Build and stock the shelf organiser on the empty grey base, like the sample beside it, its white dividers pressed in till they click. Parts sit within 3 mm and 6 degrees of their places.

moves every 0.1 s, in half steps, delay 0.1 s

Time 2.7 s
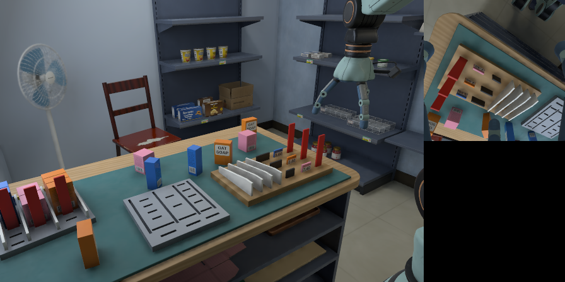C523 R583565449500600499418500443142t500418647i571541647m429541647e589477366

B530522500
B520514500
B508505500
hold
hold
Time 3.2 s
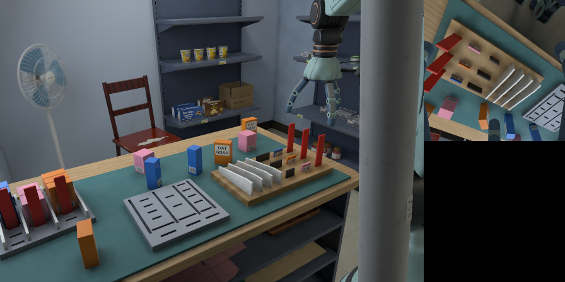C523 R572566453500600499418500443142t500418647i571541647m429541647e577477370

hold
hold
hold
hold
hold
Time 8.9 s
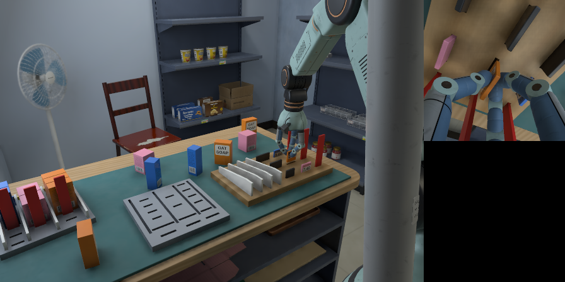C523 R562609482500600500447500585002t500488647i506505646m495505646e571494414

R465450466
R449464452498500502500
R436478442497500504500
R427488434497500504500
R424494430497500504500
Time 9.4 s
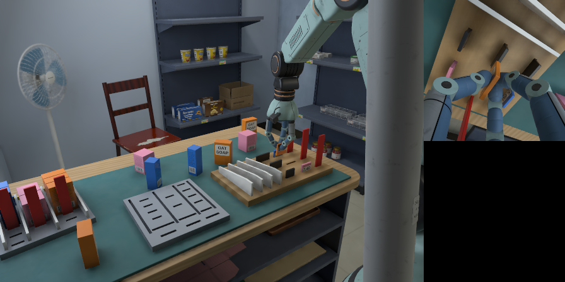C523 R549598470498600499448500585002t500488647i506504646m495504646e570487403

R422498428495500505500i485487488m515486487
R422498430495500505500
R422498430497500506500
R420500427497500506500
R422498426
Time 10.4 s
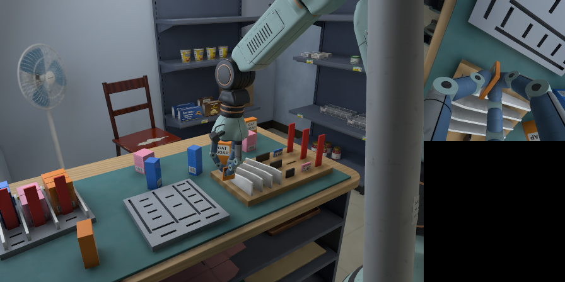C523 R504597429491599495448500585002t500488647i506504646m494504646e562483387

R420498427495500505500
R422500430
R422502428497500506500
R422502430497500506500
R425512432497500506500
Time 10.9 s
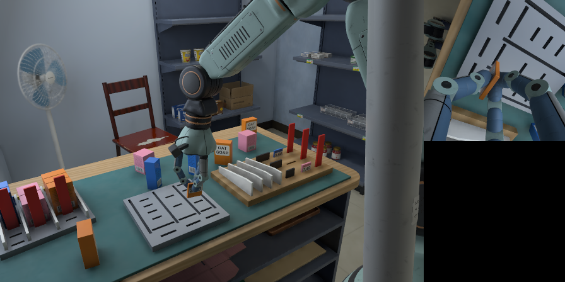C523 R484597411488599493448500585002t500488647i506504646m494504646e556484385

R430522439
R448536454497500504500
R464544468
R482538485i487486489m513485488
R494526497498500502500
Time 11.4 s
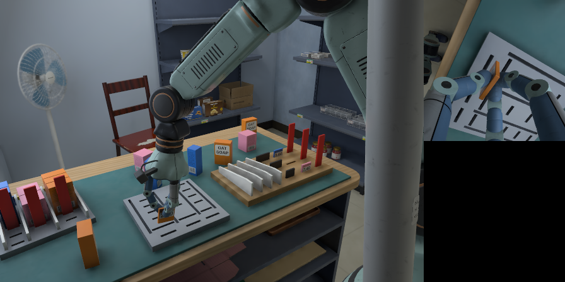C523 R469605398486599492448500585002t500488647i506504646m494504646e545489384

R500514500
R502504500
hold
hold
R502506500498498500500t500519489i488486489m512484488
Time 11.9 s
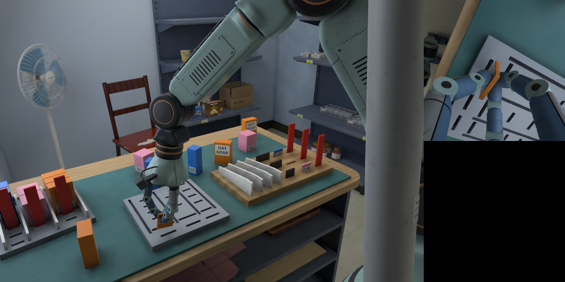C523 R469608398485598491448500585002t500488647i506504646m494504646e543490385

R504514501496498497500
R504516503497500495500
R504514503497500495500
R502514500
R502512500
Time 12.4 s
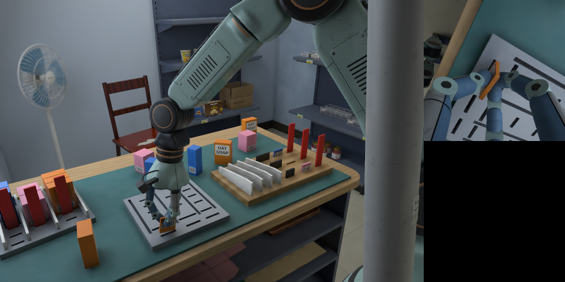C523 R470611398488599488447504585002t500488647i506504646m494503646e540492386

R502508500i489486490m511484489
R502504500
R506502503
hold
R500502500503498490500
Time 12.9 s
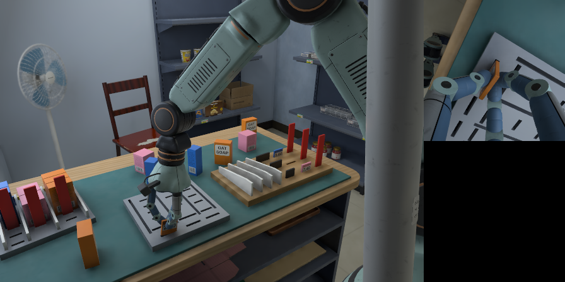C523 R471613398488599488447504585002t500487647i506504646m494503646e540493387

R496504497509498481500
R493506495513500480500
R493506495513502484500
R494506497507500491500
R498508498
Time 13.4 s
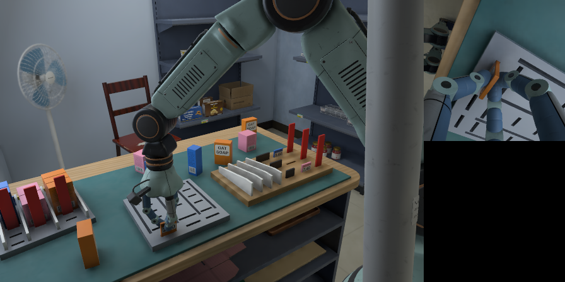C523 R470614398502600497448504585002t500487647i506504646m494503646e534495385

R498508498i490486491m511484490
R498508498
R498506500
R500502500
hold
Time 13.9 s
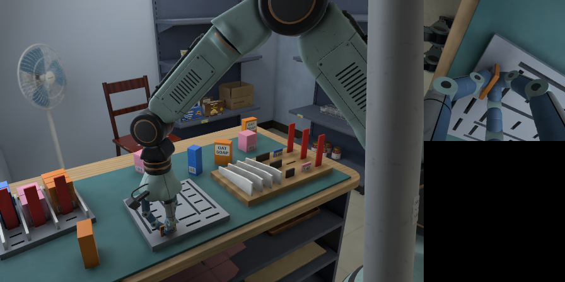C523 R470616397503600497447504585002t500487647i506504646m494503646e533497385

hold
Rt500510495i495493496m506493495
Rt500499500i499500500m501500500
Rt500498500i502501500m498501500
Rt500496500i504502500m496502500
Rt500493500i508504500m490505500
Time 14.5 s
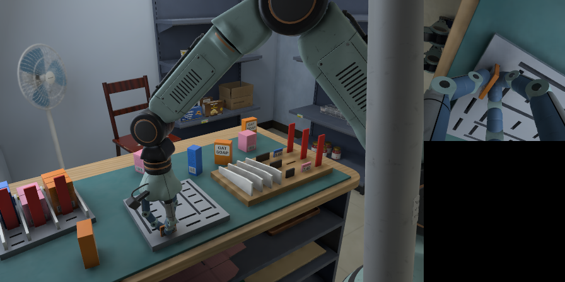C523 R470616397502600497447504585005t500485647i507505646m493505647e533497385

Rt500493499i508504500m490505500
Rt500499499m493504500
Rm497501500
R500496500
R500486500
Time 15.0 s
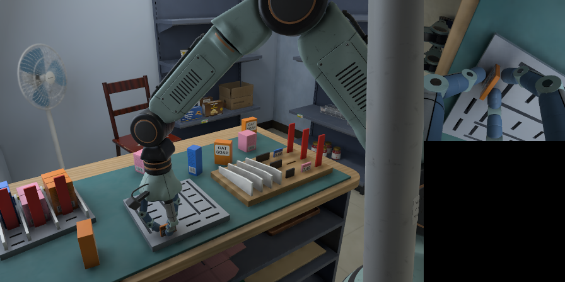C523 R470616397502600497447504585022t500480646i516509646m484510646e533497385

R502472502
R507462505
R524460516
R544466531
R564476546
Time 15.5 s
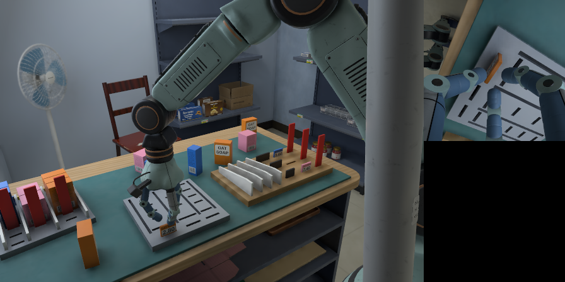C523 R472608399502600497447504585022t500481646i516509646m483509646e538493384

R577486556
R584492561
R586496561502500500500
R588498562
R588498562
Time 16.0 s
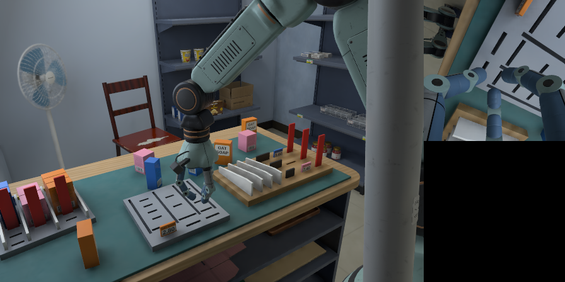C523 R493604414501600497447503585022t500481646i516509646m483509646e552486387

R588498564502500498500
R588498564
R586498561
R586498561
R588498564502502500500
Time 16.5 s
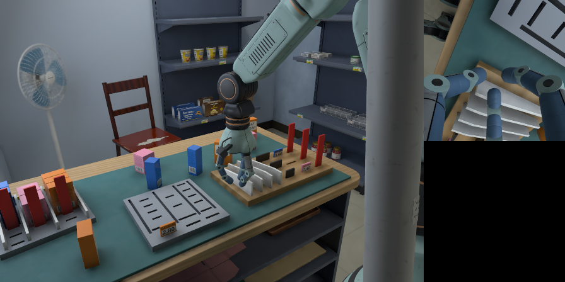C523 R517604431501600498447503585022t500481646i516509646m483509646e563483388

R590498564
R588498564502500498500
R588498564
R588500564502500498500
R588500564
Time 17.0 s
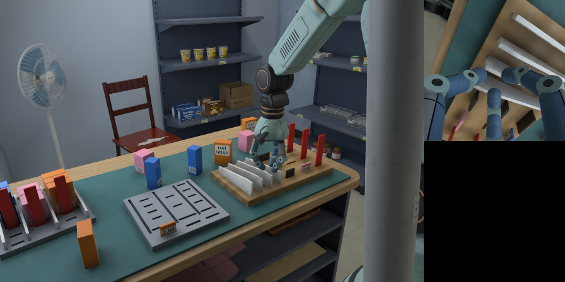C523 R541603448500600498448502585022t500481646i516509646m483509646e569482390

R586500561
R584504561502500498500
R577510556
R564520548502500500500
R544524533
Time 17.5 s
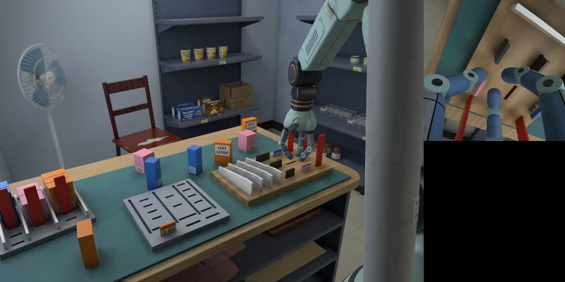C523 R564604464500600499448501585022t500481646i516509646m483509646e573485399

R524522518
R509516505
hold
R500502500
hold
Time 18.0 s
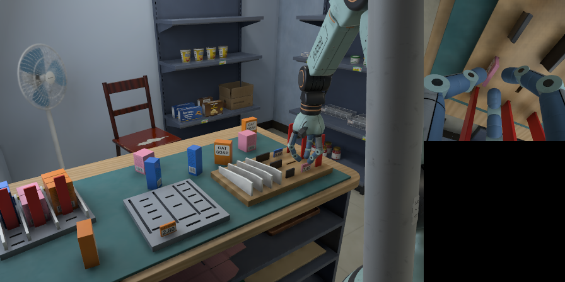C523 R571609468499600500448500585022t500481646i516509646m483509646e575488405

hold
R498506500
R498514500
R498522500
R500526500
R500522500
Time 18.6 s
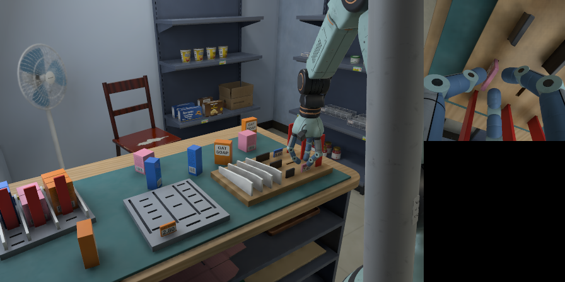C523 R570612468500600500448500585022t500481646i516509646m483509646e574489407

R500516500
hold
R500502500
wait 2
Rt500504500i497498500m504498500
hold
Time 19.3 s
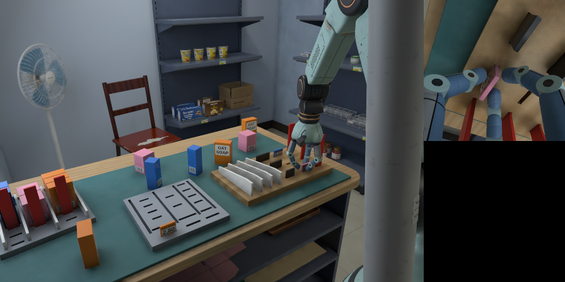C523 R570615468500600500448500585022t500481646i516509646m483509646e574490408

Rt500504500i497498500m504498500
Rt500504500i496498500m504498500
Rt500504500m504498500
Rt500504500i496498500m504498500
Rt500499500i496497500m500499500
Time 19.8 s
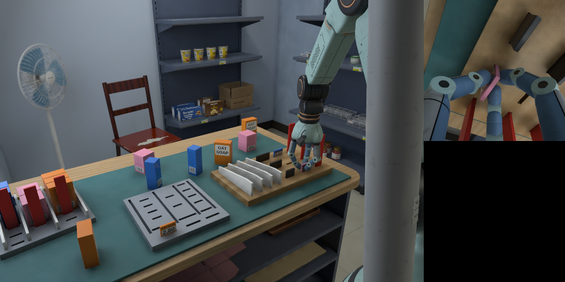C523 R570615468500600500448500585011t500487647i512507646m489507647e574490408

Ri496497500
Ri495497500
Rt500506498i496497498m506497498
Rt500512495i490494493m513493493
Rt500517491i485490487m519489487
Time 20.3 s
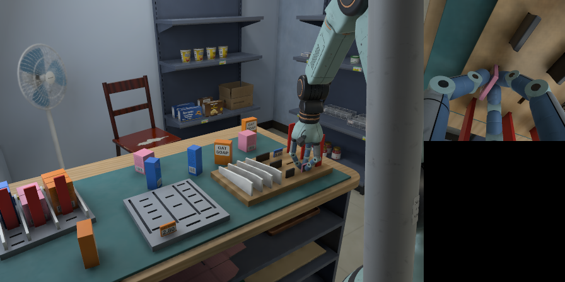C523 R570615468500600500448500585007t500486647i507505647m490506647e574490408

R500496500t500517491i484488487m516489488
R500484500m515489489
R500468500
R498450500i485488488m514488489
R485442492
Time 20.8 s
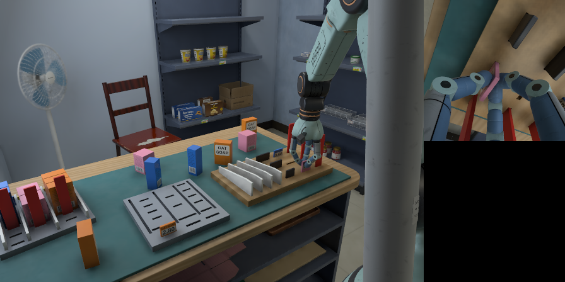C523 R570612468500600500448500585002t500488646i505505645m494505645e574489406

R467446477
R447456462498500502500
R433470449497500504500i486487488
R422484442497500506500
R416494439495500505500m513487490
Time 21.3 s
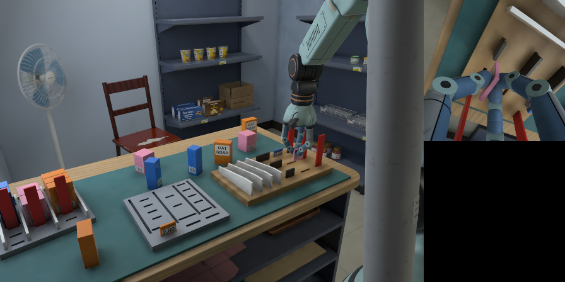C523 R557598459498600499448500585002t500488646i505505645m494505645e573482392

R410498436495500505500i483489487m517489488
R412500436497500506500
R412500436497500506500
R409500434497500506500
R411500434495500505500
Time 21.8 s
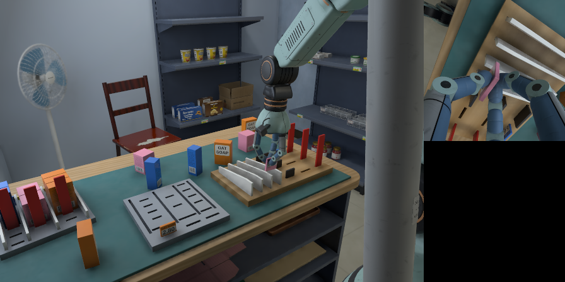C523 R536598444495600497448500585002t500488646i505505645m494505645e571481386

R410500436495500507500
R410500436497500508500
R411500434497500506500
R409500434495500505500
R410502436495500507500
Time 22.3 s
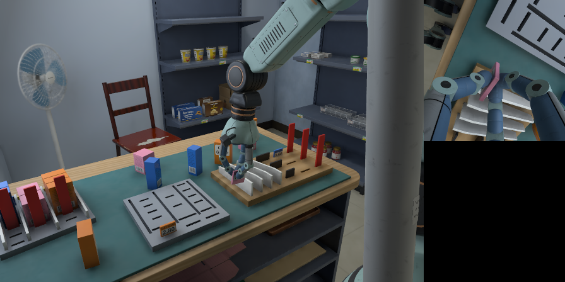C523 R511598426491599495448499585002t500488646i505505645m494505645e567481383

R414508439497500508500
R416516439497500506500
R429528449497500506500
R447544464
R469544479497500504500
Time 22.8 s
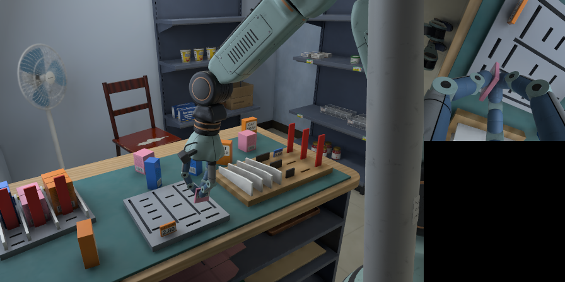C523 R489601409487599493448499585002t500488646i505505645m494505645e557484384

R487534492
R498522498
R500510500
hold
hold
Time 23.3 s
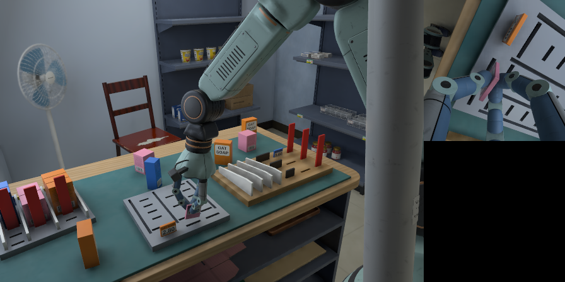C523 R485609407485599492448499585002t500488646i505505645m494505645e551487386

hold
R500504500496500497500
R498510500494498497500
R498514502494498497500
R500514500495498495500
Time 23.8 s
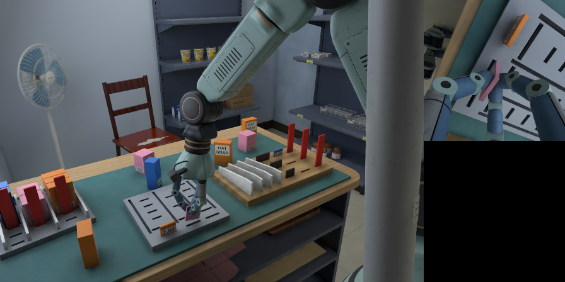C523 R484610407487598489447502585002t500488646i505505645m494505645e550488387

R500514500
R500512500498500500500
R502508500
R502504502
R504500503
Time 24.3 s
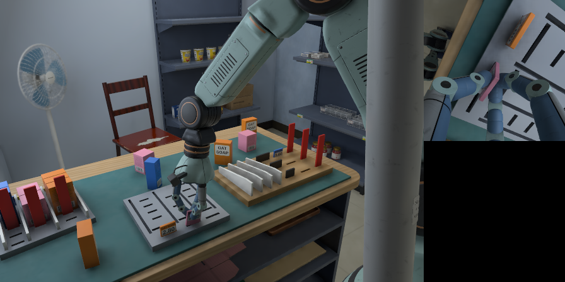C523 R485613406488598486447505585002t500488646i505505645m494505645e547489389

R506500503500500498500
R502502500505500491500
R494504497511500481500
R491506495513500480500i484489488
R493506495513500484500
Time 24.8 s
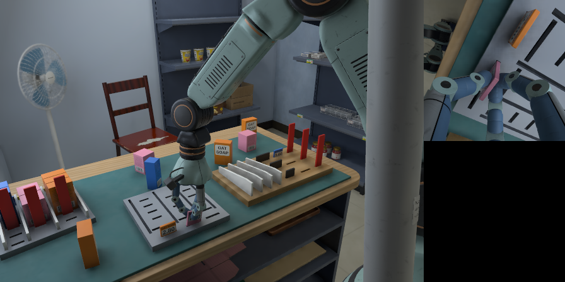C523 R485614407497600491447506585002t500488646i505505645m494505645e545490389

R494506497508500489500
R496506497
R498508498
R500510500
hold
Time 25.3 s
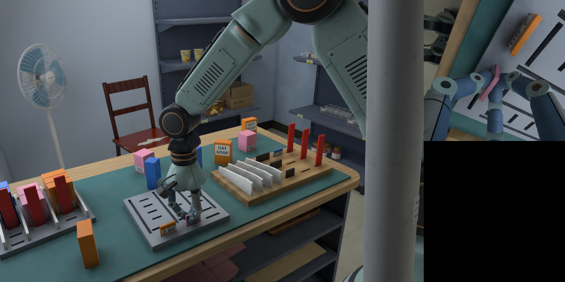C523 R484616406504600496448505585002t500488646i505505645m494505645e540493388

R500502500
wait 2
Rt500514493i486490490m514490490
Rt500506496i496496495m505496495
Rt500496499i507502500m493502500
Rt500493501i511505502m490505502
Rt500493501i511504502m489505503
Ri507503502m493503502
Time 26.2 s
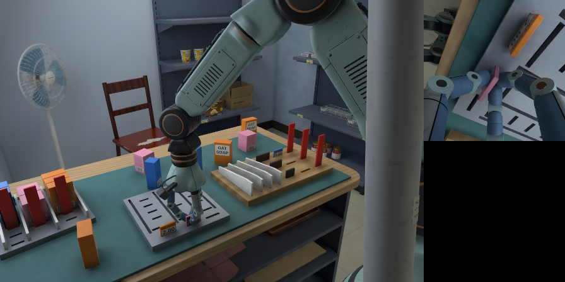C523 R484616406504600496448505585011t500484646i510507645m490507645e540493388

Rt500499500
Ri500501500m499500500
R500494500
R500486500m501500500
R502474502
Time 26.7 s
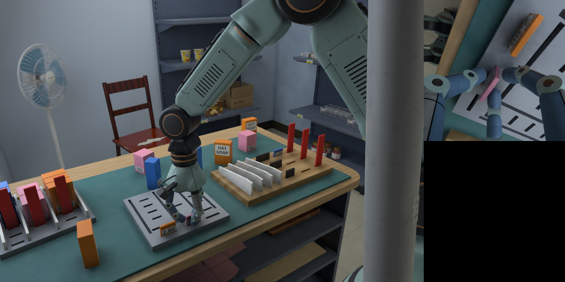C523 R484616406504600496448505585023t500481647i516510647m483510647e540493388

R507462507
R517458523
R534466545
R549476566
R559486578502500500500
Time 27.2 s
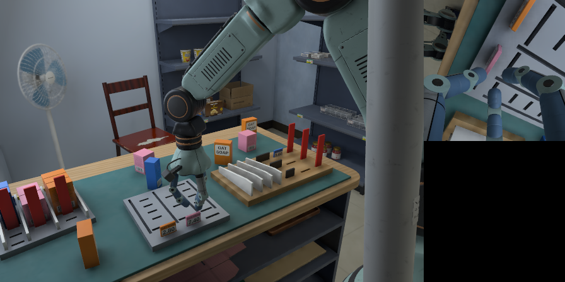C523 R488607411503600496448505585022t500481647i516510646m484510647e547489388

R565492582
R566494585502500500500
R566496587i500499500
R566498587502500500500
R566498587
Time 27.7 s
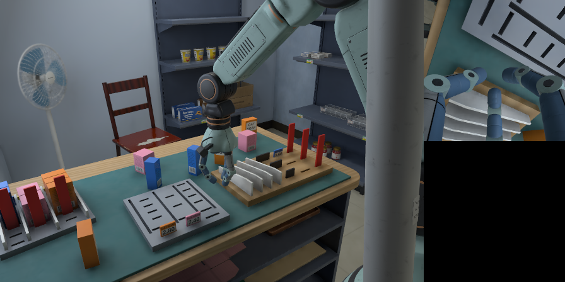C523 R505604434502600496448504585022t500481647i516510646m484510647e555487393

R566498587
R568498587504500501500
R566498587
R566498587
R566498587502498498500
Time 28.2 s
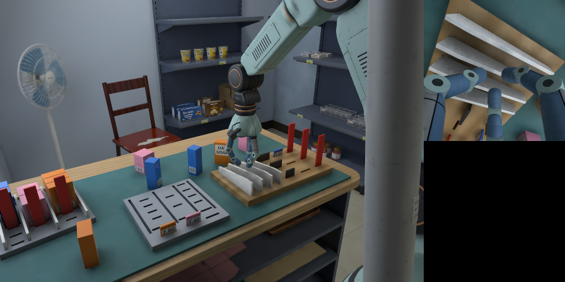C523 R524604457501600498448502585022t500481647i516509646m484510647e560489400

R566496587
R566496585504500501500
R565500582
R564504584
R557510577
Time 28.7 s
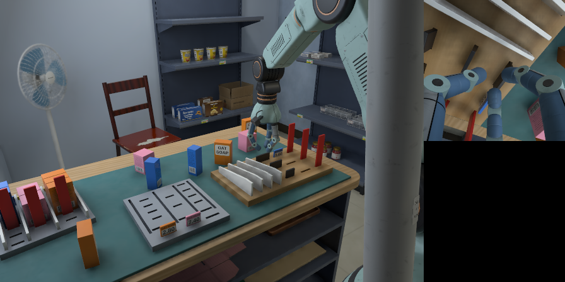C523 R542603481500600499447501585022t500481647i516509646m484510647e565494412

R549518564
R534522543
R519522523
R507518507502500500500
hold
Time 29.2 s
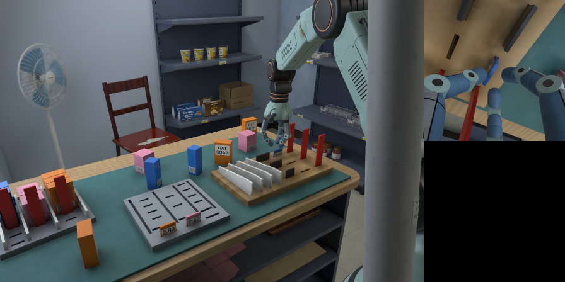C523 R553608496500600499447501585022t500481647i516509646m484510647e568502423

hold
hold
R498506502
R498514502
R500522502
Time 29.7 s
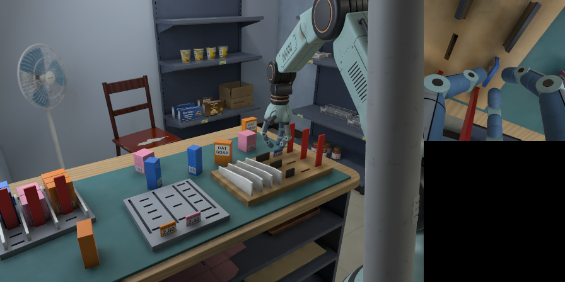C523 R553610496500600500447500585022t500481647i516509646m484510647e568503423

R500526500
R500522500
R500516500502500500500
hold
hold
